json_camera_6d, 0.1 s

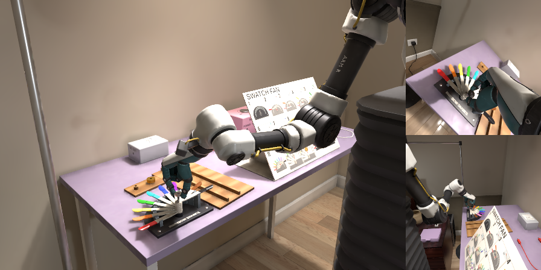R -64 146 849, 2 94 34, -84 -18 52, 8, tips 15 29 124, 15 61 125, 7 44 69, -10 41 61, -21 40 55. Base. Camera 508, -1 -94 -34
{"arm": {"position": [-0.064, 0.146, 0.849], "rotation": [-0.548, 0.296, -0.782, -0.836, -0.176, 0.520], "gripper": 0.008, "thumb": [0.015, 0.029, 0.124], "index": [0.015, 0.061, 0.125], "middle": [0.007, 0.044, 0.069], "ring": [-0.010, 0.041, 0.061], "little": [-0.021, 0.040, 0.055]}, "base": [0.000, 0.000, 0.000]}

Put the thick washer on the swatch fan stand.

{"arm": {"position": [-0.066, 0.149, 0.852], "rotation": [-0.548, 0.295, -0.783, -0.836, -0.177, 0.519], "gripper": 0.000, "thumb": [0.015, 0.033, 0.123], "index": [0.016, 0.056, 0.124], "middle": [0.007, 0.044, 0.069], "ring": [-0.010, 0.041, 0.062], "little": [-0.021, 0.040, 0.056]}, "base": [0.000, 0.000, 0.000]}
